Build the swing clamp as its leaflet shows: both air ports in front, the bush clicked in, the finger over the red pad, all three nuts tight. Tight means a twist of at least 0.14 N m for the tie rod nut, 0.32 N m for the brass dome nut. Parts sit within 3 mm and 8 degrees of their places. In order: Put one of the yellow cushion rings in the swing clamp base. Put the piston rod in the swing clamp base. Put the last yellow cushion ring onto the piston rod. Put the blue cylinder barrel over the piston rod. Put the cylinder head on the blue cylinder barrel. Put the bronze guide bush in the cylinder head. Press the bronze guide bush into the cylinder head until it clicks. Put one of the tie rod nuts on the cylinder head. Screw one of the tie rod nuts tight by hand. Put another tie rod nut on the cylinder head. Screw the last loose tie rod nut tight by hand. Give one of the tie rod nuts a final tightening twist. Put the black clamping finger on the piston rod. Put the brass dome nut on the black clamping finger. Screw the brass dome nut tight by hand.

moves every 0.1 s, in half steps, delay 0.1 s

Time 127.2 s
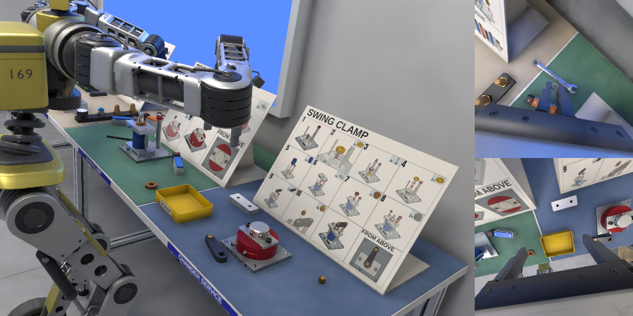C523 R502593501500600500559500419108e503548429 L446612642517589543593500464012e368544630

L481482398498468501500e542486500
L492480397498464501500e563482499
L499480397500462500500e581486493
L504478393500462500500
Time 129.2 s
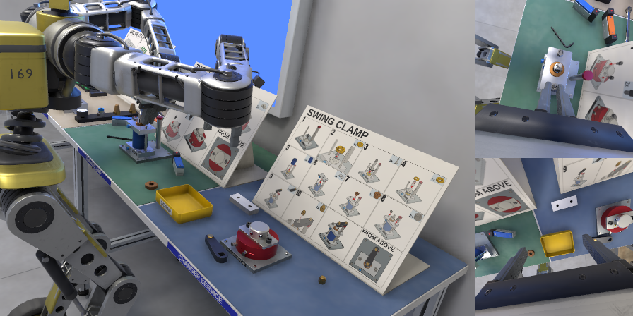C523 R502593501500600500559500419108e503548429 L446610557472589536579500562012e432535598

hold
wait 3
L501502502
L501504502
L500508500
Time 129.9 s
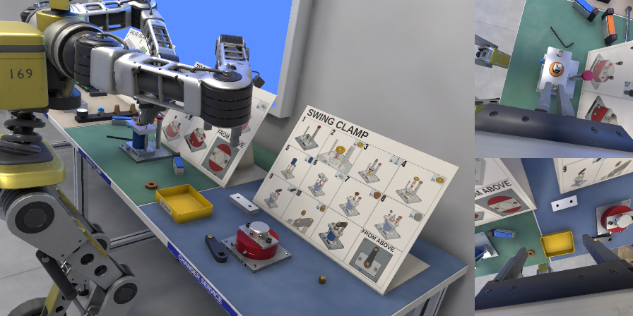C523 R502593501500600500559500419108e503548429 L446610558472589536579500562012e432535599

L500510500
L500512500
L500510500
L500508500
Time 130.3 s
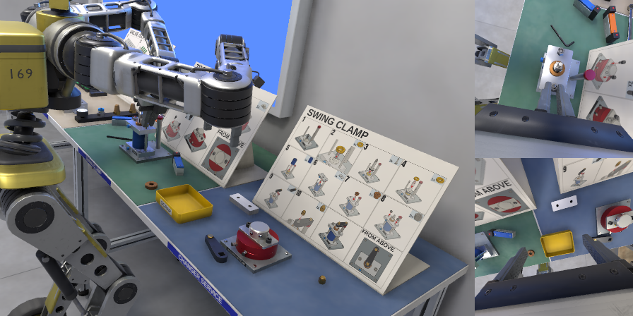C523 R502593500500600500559500419108e503548429 L446612557472589536579500562012e432536598

hold
hold
L500502503500500500510
hold
hold
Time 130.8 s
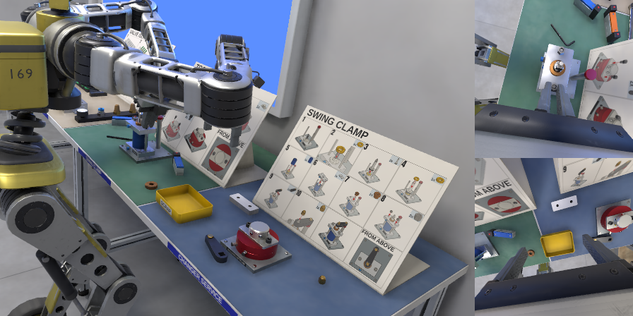C523 R502593500500600500559500419108e503548429 L446612557472589536579500562017e432537598

hold
L502500499498500497500
L502500499493500493500
L500502500485500489500
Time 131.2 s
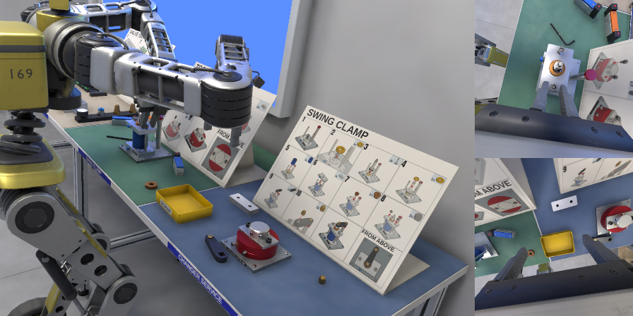C523 R502593501500600500559500419108e503548429 L446613558473590534579500562022e432537599

L500502500479500485500
L500502500477500482500
L499502498476500480500
L499502498476500480500
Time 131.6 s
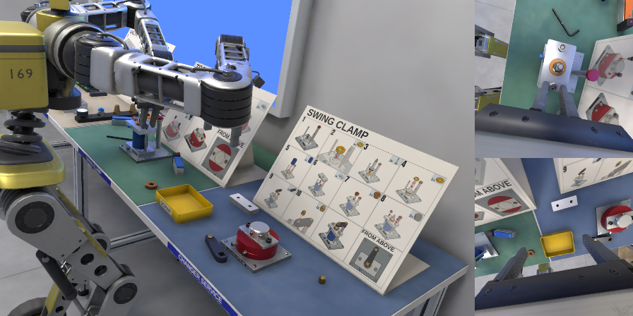C523 R502593501500600500559500419108e503548429 L446613558484597520579500562022e425537606

L500500500476500480500
L500500500478500484500
L500500500483500487500
L500500500490500493500
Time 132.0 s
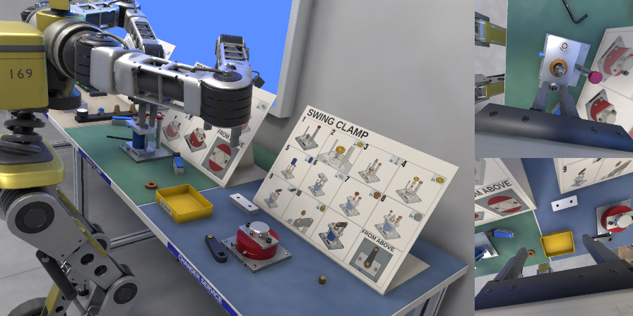C523 R502593501500600500559500419108e503548429 L446613557497600504579500562022e415539616

L500500500495500496500
hold
hold
L500500500500500500478
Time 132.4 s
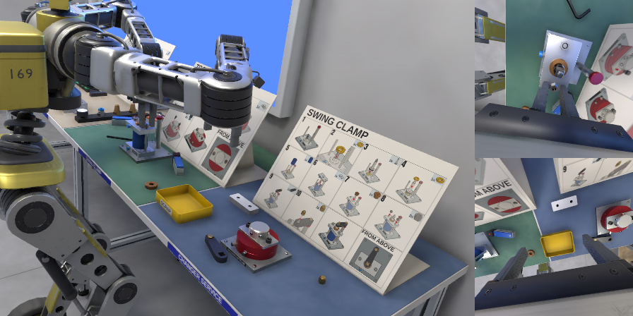C523 R502593501500600500559500419108e503548429 L446613557500600500579500561022e412540618

hold
hold
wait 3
L500500500500542500500e502494496
L500502500500586500500
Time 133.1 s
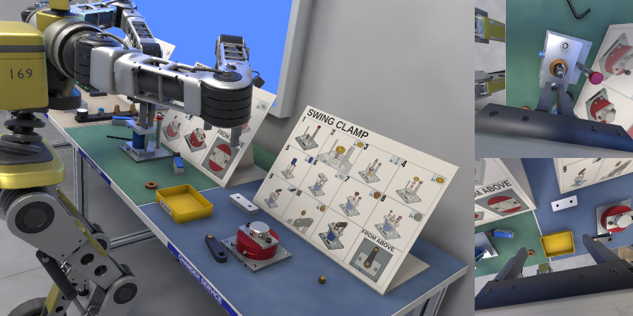C523 R502593501500600500559500419108e503548429 L446613557500600500579500561012e412540618

L500502500500604500500
L501502502498604501500
L501502502501604502500e503494498
L503502500500602500500
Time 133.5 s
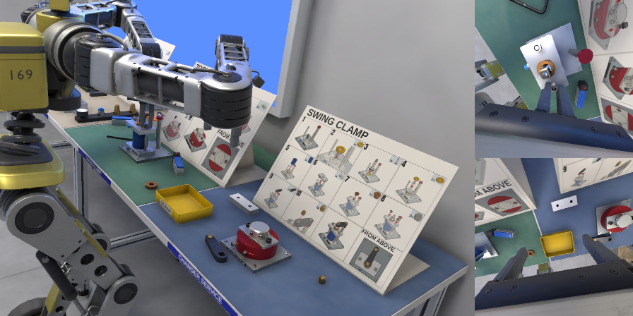C523 R502593501500600500559500419108e503548429 L446613557500600500600500497012e412540618

L503502500500604500500
L503500500500604500500
L504502499500604500500
L504502499500604500500e503494498
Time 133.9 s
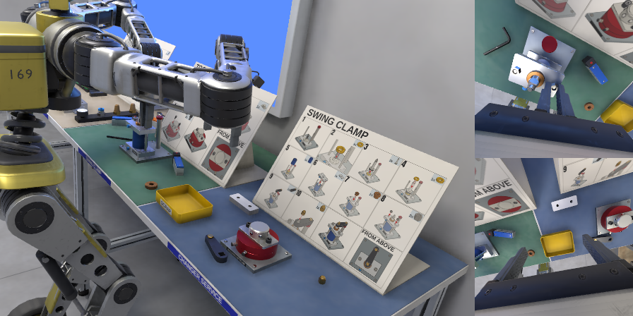C523 R502593501500600500559500419108e503548429 L446613557500600501570501429012e412539618

L504502499500604500500
L504502499498604501500
L506502498498604501500
L506500498499604498500
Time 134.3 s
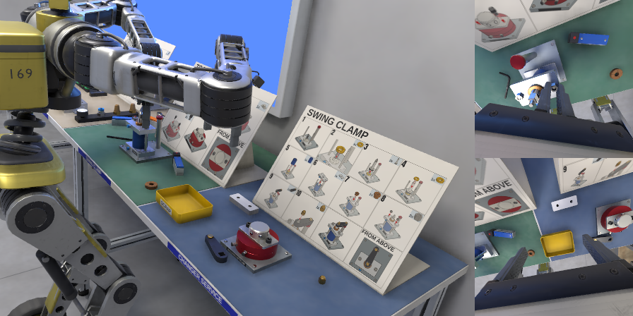C523 R502593501500600500559500419108e503548429 L445613558499600501501501400012e412538618

L506500498499604498500e500496500
L505500496497598500500
L505500496497562500500
hold
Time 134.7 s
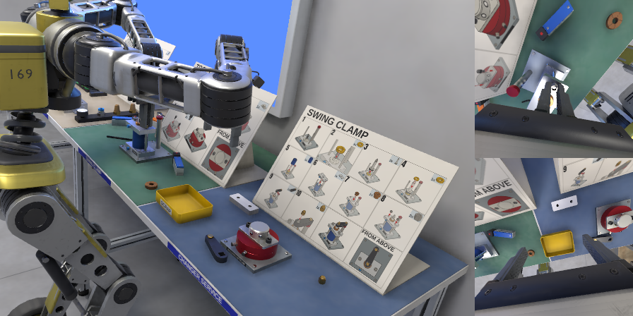C523 R502593501500600500559500419108e503548429 L446613558499600501432500427012e412538617

hold
L505500496499500498500
L505500496499500498510
L505500496499500498506
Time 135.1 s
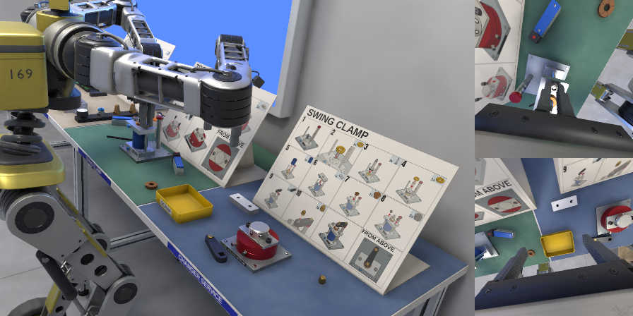C523 R502593501500600500559500419108e503548429 L446613558499600501425500434012e412538617

L500500497499496498500
L499490498499482498500
L500482500500464500500
L501486502500434500500
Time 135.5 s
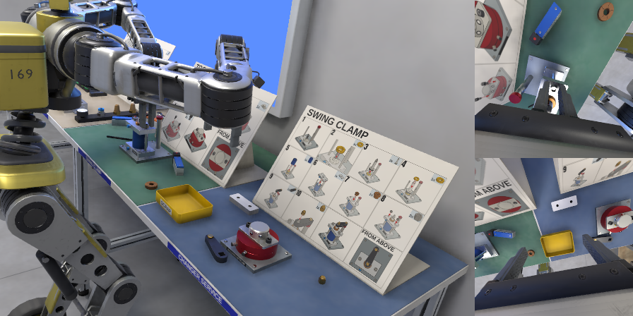C523 R502593501500600500559500419108e503548429 L446612557500600500428500430018e412538617

L500496500500406500500e500490497
L500500500500390500500
L500500500500388500500
L500500500500388500500
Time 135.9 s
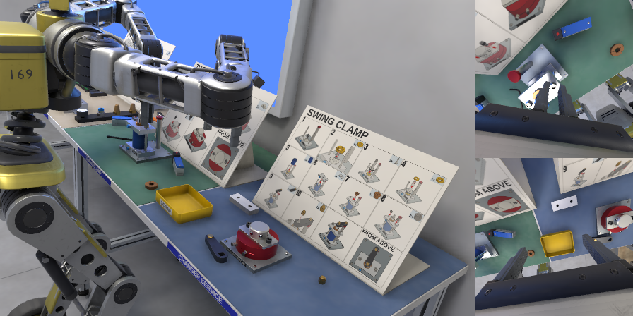C523 R502593501500600500559500419108e503548429 L446611557500600501483501402018e412536617

L500500500500388500500
L500500500500388500500e502496496
L500500500502388499500
L500500500502388499500
